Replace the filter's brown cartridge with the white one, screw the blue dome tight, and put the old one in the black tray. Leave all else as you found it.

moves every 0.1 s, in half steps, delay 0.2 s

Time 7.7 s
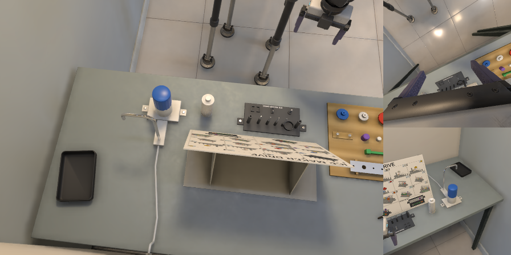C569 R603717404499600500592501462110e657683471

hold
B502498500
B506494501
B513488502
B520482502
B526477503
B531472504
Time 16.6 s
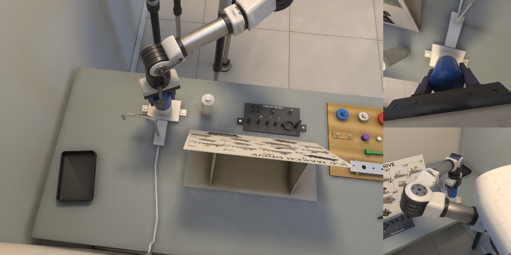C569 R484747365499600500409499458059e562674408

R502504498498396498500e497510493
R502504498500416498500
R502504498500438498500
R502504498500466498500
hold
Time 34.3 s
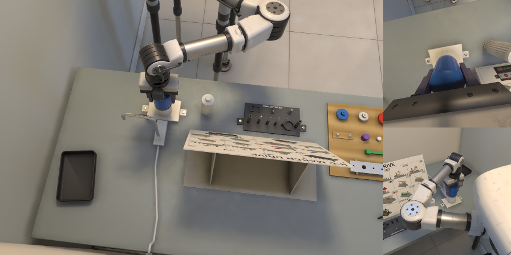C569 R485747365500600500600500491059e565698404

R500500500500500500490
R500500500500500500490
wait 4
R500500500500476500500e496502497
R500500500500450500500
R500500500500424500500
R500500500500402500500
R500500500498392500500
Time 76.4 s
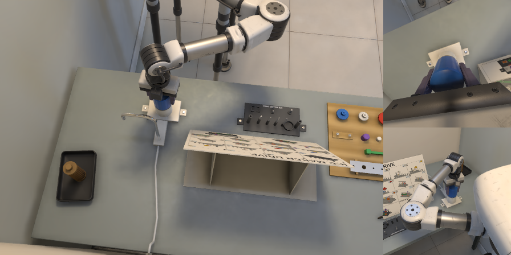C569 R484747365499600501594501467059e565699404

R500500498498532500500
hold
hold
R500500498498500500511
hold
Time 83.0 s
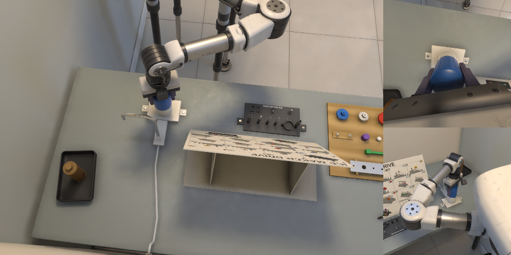C569 R484747365499600501599501514058e565697404

R500500498496598497500
R500500498496580497500
R500500498496558497500e498508498
R500500498496532499500
hold
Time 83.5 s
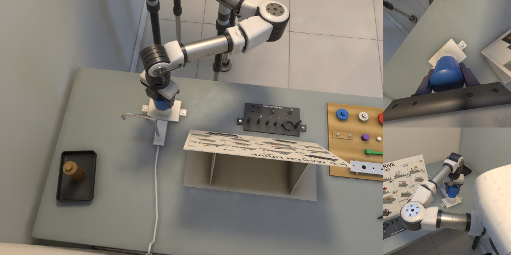C569 R485747365499600501576501435058e565699404

hold
R500500498496500499512
hold
hold
hold
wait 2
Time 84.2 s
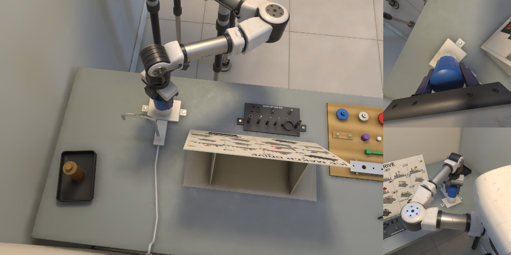C569 R485747365499600501570501429059e565700403

R500500500500496500500
R500500500500478500500
R500500500500454500500
R500500500500428500500
R500500500498406500500
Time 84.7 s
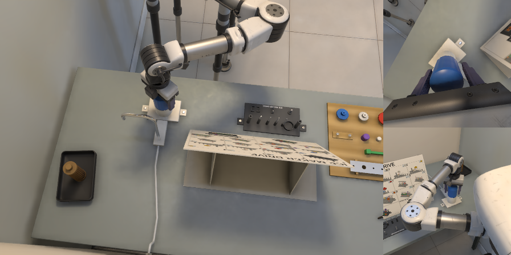C569 R485747365500600500575500434070e565700404

R500500500498396500500
R500500502500394502500e500490502
R500500502500394502500
R500500500500394500500
R500500500500394500500e500492500
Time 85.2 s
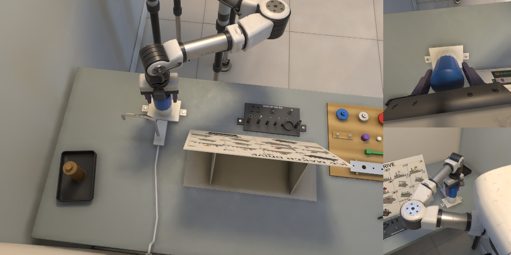C569 R484747365500600500599500512070e565697404

R500500500500394502500
R500500500498394502500
R500500500498394500500
R500500500500394500500
R500500500500396502500
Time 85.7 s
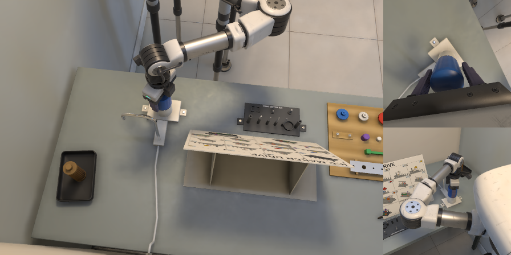C569 R485747365500600500544500590070e565693405

R500500500500396502500
R500500500500394500500
R500500500498394500500e500488502
R500500500498394500500
R500500500500394502500
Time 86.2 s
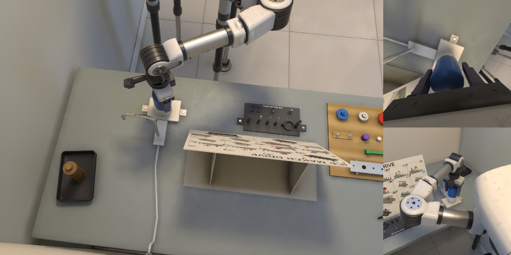C569 R485747365500600500449500586070e565688405

R500500500500394502500
R500500500498394500500
R500498500498394500500
R500498500500394502500
R500500500500398502500
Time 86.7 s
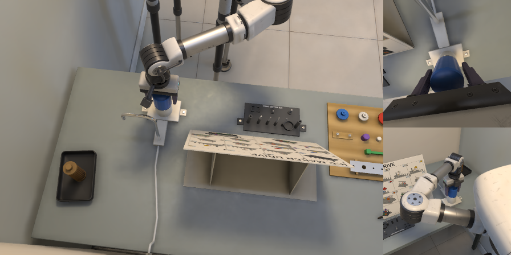C569 R485747365500600500400500504070e564683406

R500500500500416500500
R500500500500440500460e496490499
R500500500500464500460
R500500500500482500460
R500500500
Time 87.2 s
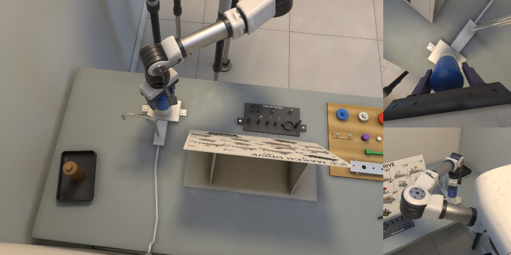C569 R484747365500600500429500430070e563677407

R500500500500498500460
R500500500500500500490
R500500500500500500490
R500500500500500500490
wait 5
R500500500500522500500
R500502500500548500500
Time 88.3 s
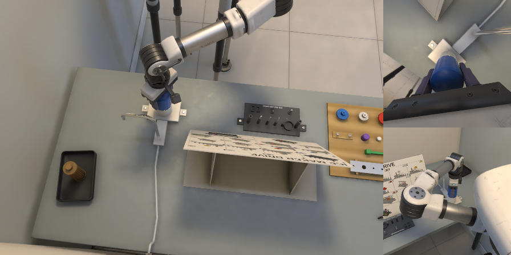C569 R485747365500600500435500424059e563677407

R500502500500574500500
R500502500500594500500
R500502500500604498500
R500502500500606498500
R500502500500606498500e503528494
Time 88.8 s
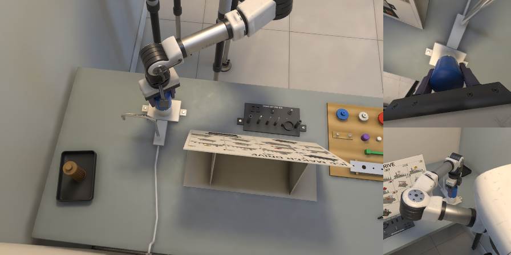C569 R485747365500600500406499465059e564680407

R500502500500606498500
R500502500500606498500
R500502500501604496500
R500500500501604496500
R500500500501606496500
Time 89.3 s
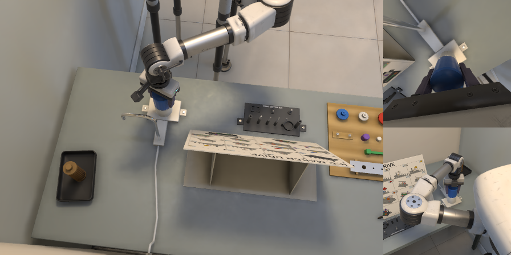C569 R484747365499600500420499560059e565687406

R500500500501606496500
R500500500501606496500
R500500500499606496500
R500500500499604496500e497516493
R500500498499604496500
